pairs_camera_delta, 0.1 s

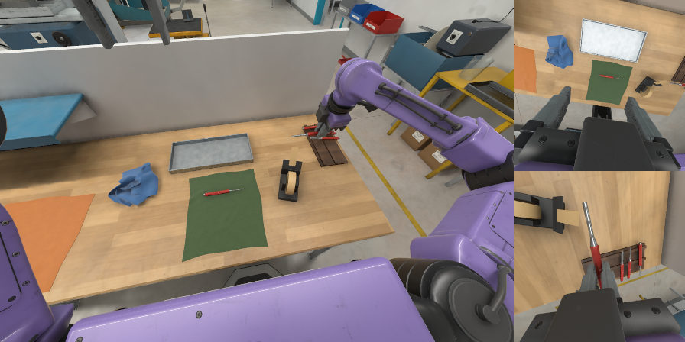R 217 -133 581, -4 35 94, -17 -93 34, 12. L -227 -252 321, 0 57 82, 99 -14 10, 94. Base. Head -10 55. Camera 576, 0 -57 -82

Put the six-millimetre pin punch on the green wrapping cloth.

R: position x=-64 y=+26 z=-19 rotation rx=-0.2 ry=-0.2 rz=+0.0 grip=-12 | L: position x=+0 y=+0 z=+0 rotation rx=+0.0 ry=+0.0 rz=-0.1 | base forward=+0 left=+0 turn_left=+0.0
